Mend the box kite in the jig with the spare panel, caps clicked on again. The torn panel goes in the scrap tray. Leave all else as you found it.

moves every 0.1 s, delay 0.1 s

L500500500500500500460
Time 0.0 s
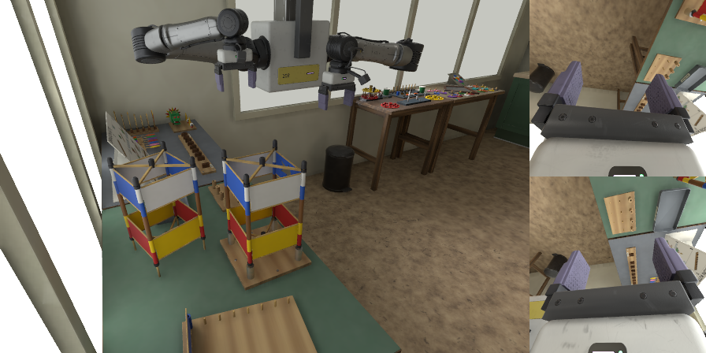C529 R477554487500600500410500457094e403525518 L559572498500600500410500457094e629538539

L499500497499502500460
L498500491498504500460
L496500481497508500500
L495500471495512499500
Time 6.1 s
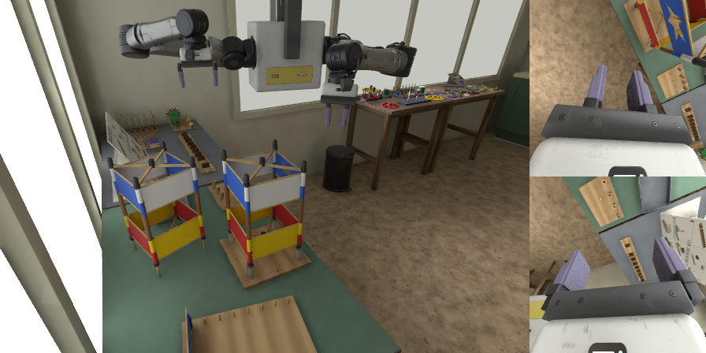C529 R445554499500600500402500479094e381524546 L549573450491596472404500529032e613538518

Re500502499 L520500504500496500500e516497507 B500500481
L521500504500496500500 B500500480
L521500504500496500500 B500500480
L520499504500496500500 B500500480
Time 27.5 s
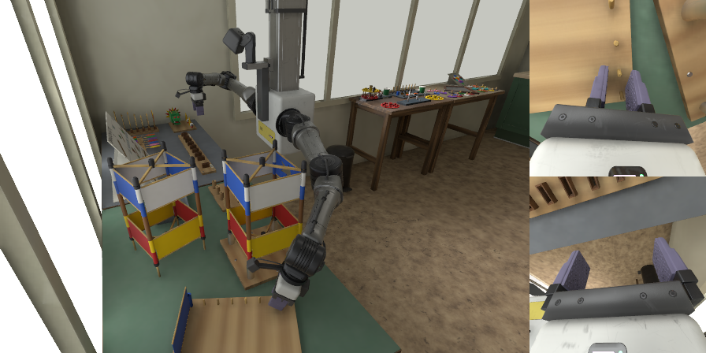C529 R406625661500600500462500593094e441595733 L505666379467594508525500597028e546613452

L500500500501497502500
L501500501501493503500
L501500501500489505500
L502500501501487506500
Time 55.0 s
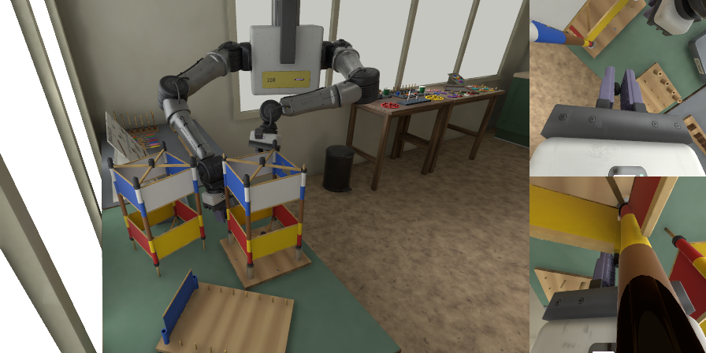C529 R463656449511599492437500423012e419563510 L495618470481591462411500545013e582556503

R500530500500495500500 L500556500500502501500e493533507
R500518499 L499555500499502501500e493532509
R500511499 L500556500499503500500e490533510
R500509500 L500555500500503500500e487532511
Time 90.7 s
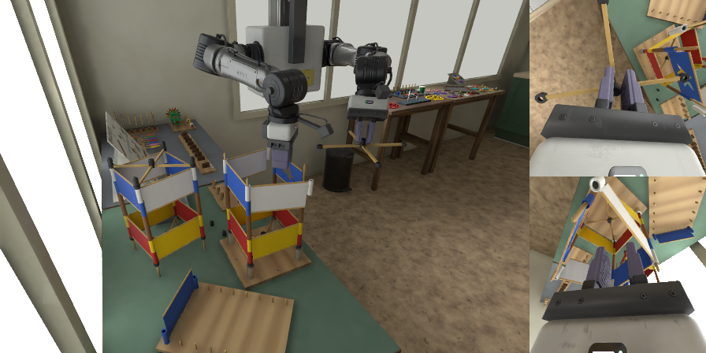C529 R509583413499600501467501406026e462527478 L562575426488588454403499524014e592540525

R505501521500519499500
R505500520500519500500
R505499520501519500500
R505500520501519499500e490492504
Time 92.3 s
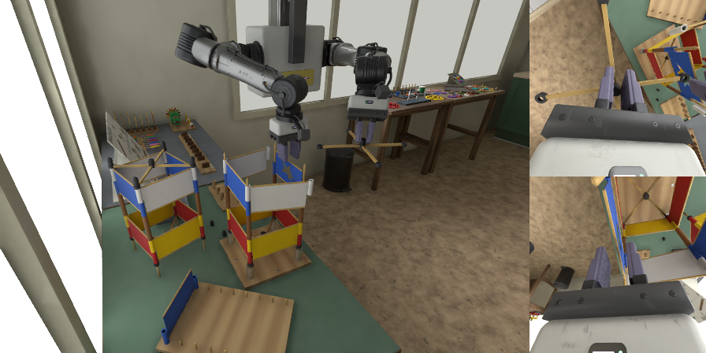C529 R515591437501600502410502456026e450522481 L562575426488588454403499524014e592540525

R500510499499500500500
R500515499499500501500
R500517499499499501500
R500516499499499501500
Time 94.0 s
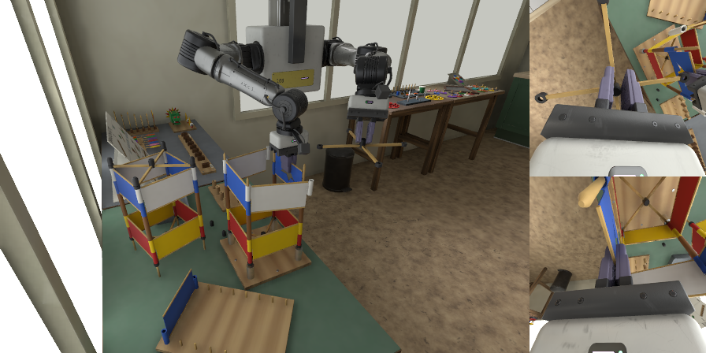C529 R515600436500600500411500455002e451526480 L562575426488588454403499524014e592540525

R500490500
R500481500e499487503
R500472500500501500500e498484504
R500465500e497485504
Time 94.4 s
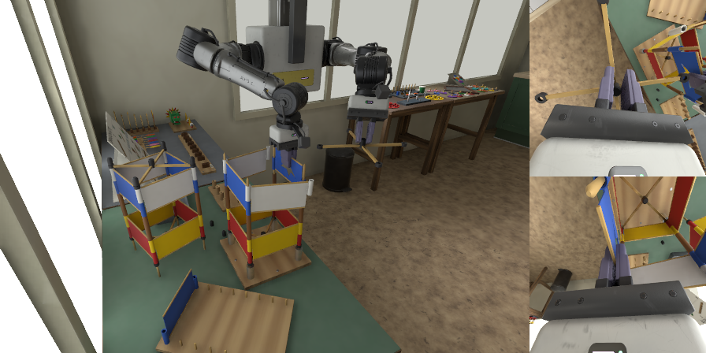C529 R515594436500600500410500455002e451524480 L562576426488588454403499524014e592540525

R500464500e497484505
R500464500
R500465500
R500469500
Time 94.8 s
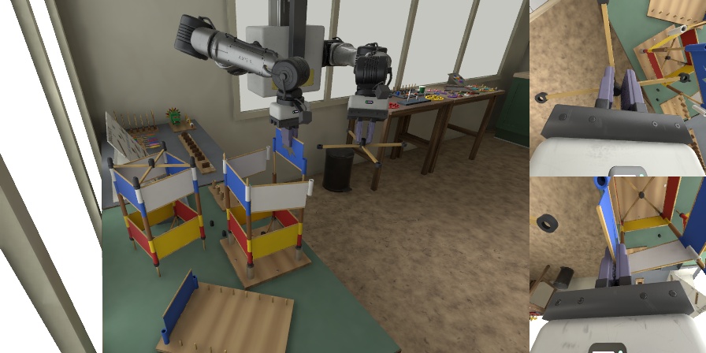C529 R515580436500600500410500456002e450517482 L562576426488588454403499524014e592540525

R500477500
R500486500
hold
hold
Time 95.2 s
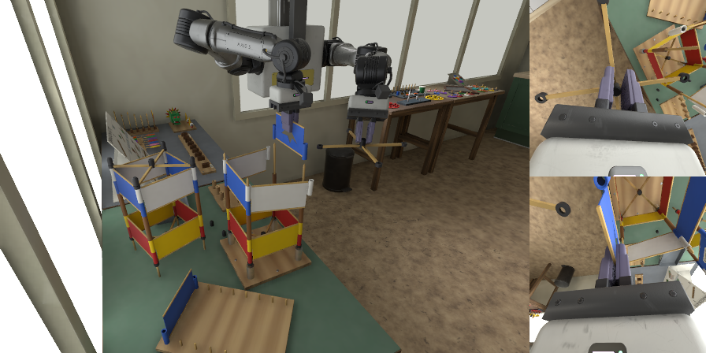C529 R515570436500600500410500456002e449513484 L562575426488588454403499524014e592540525

hold
R495500504
R488500510
R476500519e471497510
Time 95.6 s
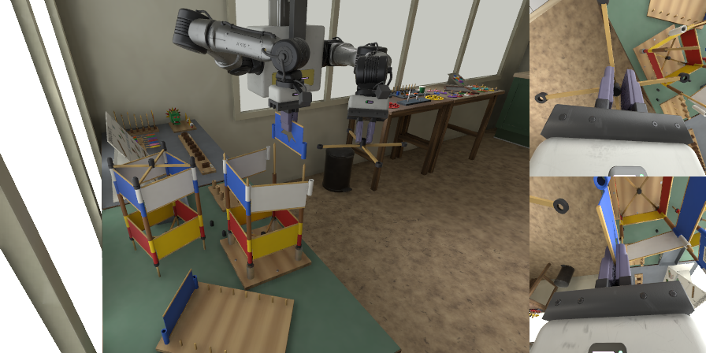C529 R514570437500600500410500456002e448513484 L562575426488588454403499524014e592540525

R466501527e460497516
R460500532
R458500534
R457500535
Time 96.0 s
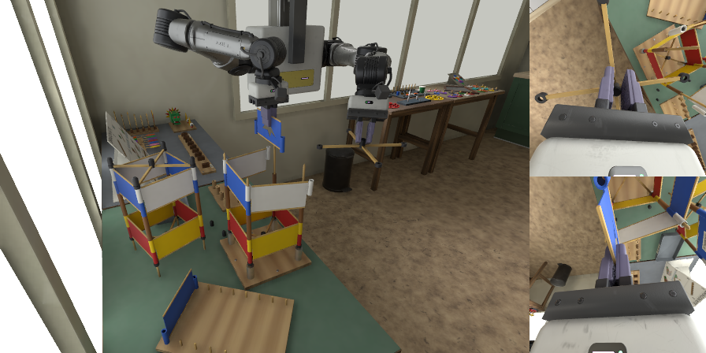C529 R499570449500600499410500456002e433513490 L562576426488588454403499524014e592540525

R457500534e451521526
R456501534
R456504533
R456511530499500503500
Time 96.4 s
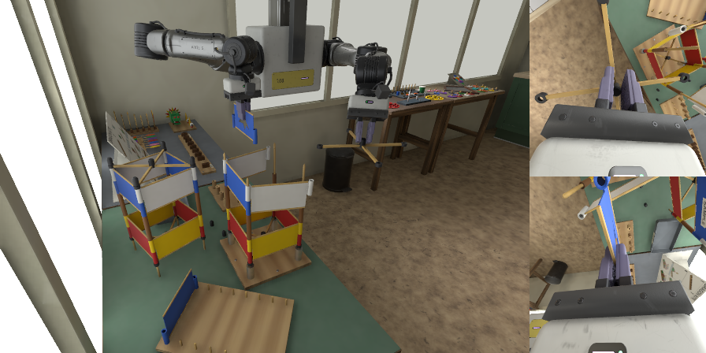C529 R481570464501600499410500456002e412521502 L562575426488588454403499524014e592540525

R456519526498500506500
R457528522497501509500
R459533518497502510500
R461537515496502510500
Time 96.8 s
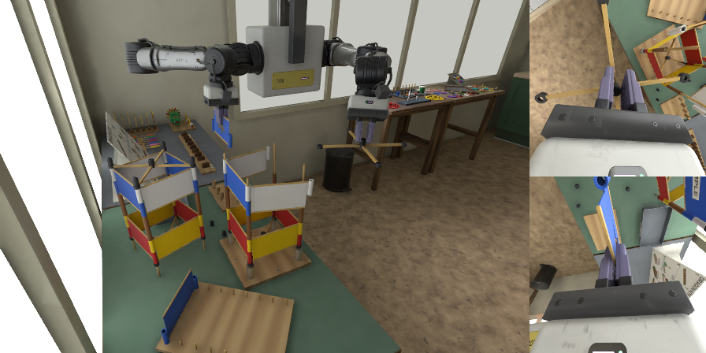C529 R463579474491600496410490457002e397534515 L562576426488588455403499524014e592540525

R463539512496501509500
R464541511496501510500
R464542510496501510500
R465542509496501510500e489509521
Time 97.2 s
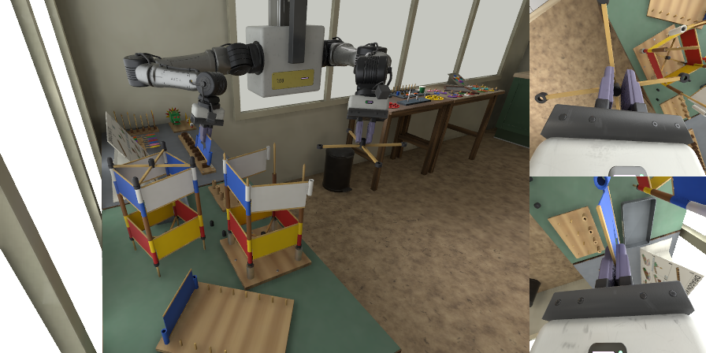C529 R447596480477597490412475460002e389546527 L562575426488588455403499524014e592540525

R465541509495502511500
R465541509495502511500
R465542510495501510500
R465541510495501510500e497497507
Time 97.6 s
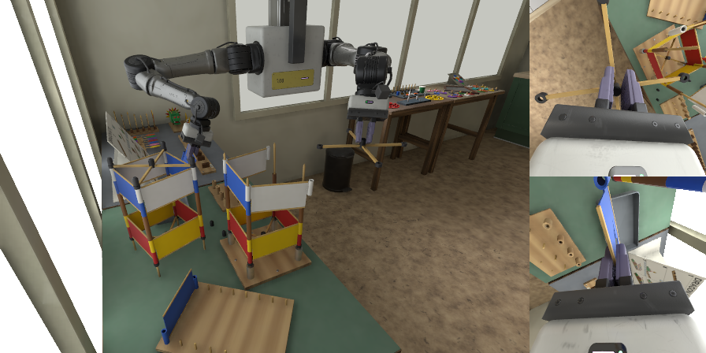C529 R432614484462591485416459464002e385549535 L562575426488588454403499524014e592540525

R465540509495502511500e500493498
R466540509496502511500e502494492
R466541509496501510500e504497487
R467539509496501510500
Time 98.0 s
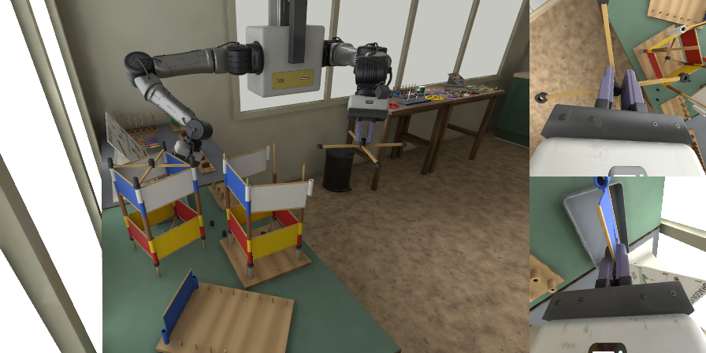C529 R417632488448583480423444469002e385547536 L562575426488588454403499524014e592540525

R470535509496501509500
R479526506497501506500
R487516504498501504500
R494507502
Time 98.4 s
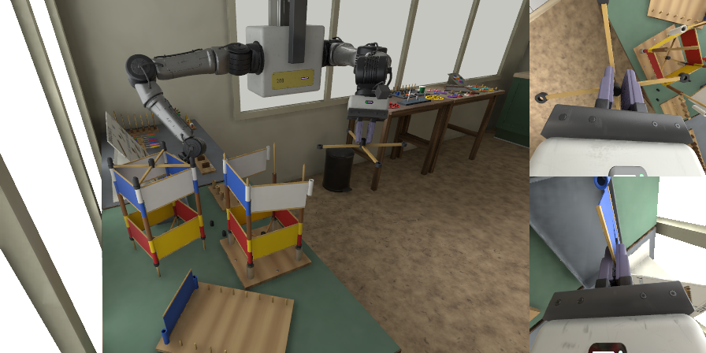C529 R405646491438575477430434473002e388548529 L562576426488588454403499524014e592540525

hold
hold
hold
R500505500
R500511500
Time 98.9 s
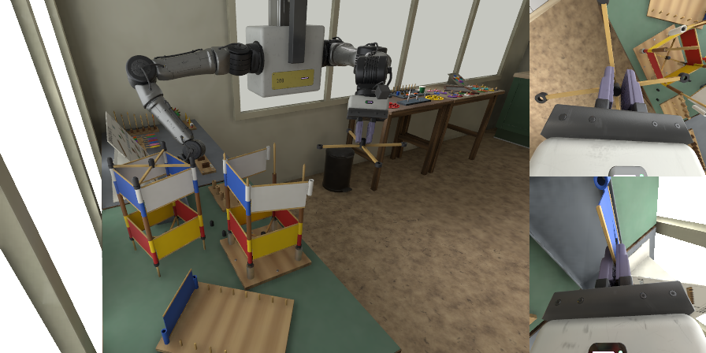C529 R405647491438575477430433474002e389549528 L562576426488588454403499524014e592540525

R500518501
R500522501e510511485
R500520501500501500500e509512488
R501515501e506509492
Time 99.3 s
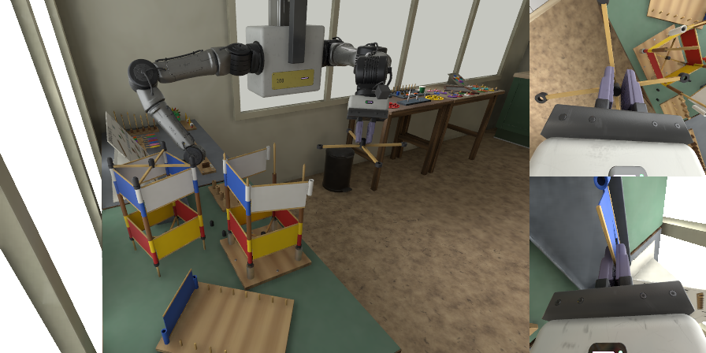C529 R404654492437574477430433474002e392552523 L562576426488588454403499524014e592540525

R500511501e505507494
R500508500500500500518
R500504499
hold
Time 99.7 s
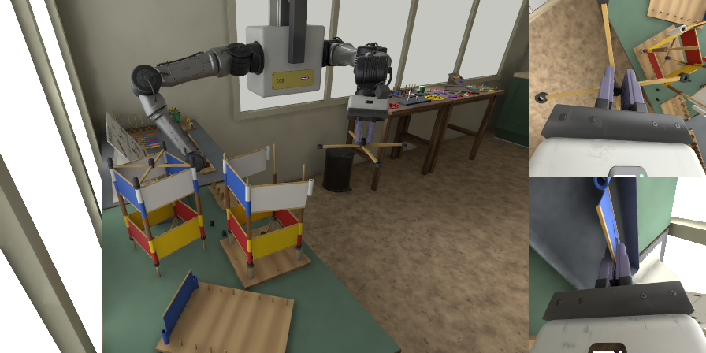C529 R404659492437574477430433474002e394555520 L562575426488588454403499524014e592540525

hold
hold
hold
hold
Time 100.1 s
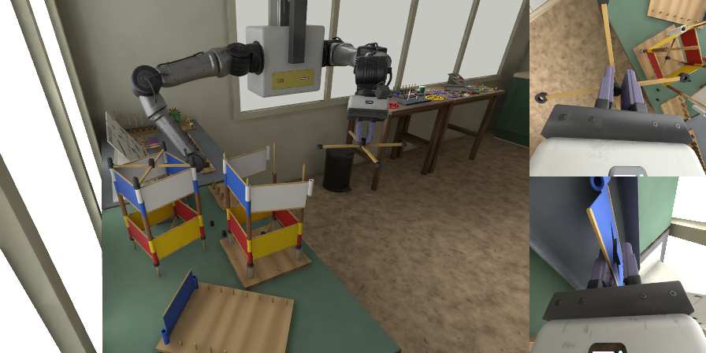C529 R404659492437574477430433474020e394555520 L562576426488588454403499524014e592540525

hold
R505495502
R510489504500500500522
R511482505500501498500
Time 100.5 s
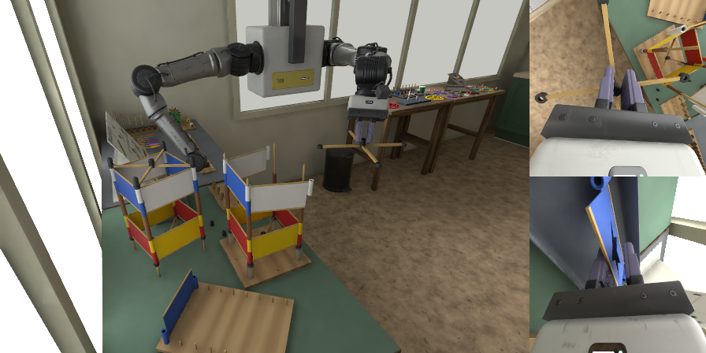C529 R406658492437574477430433474020e394555520 L562575426488588454403499524014e592540525

R507474505499502496500
R497463504498504492500
R487455503497506487500
R482450502497507485500
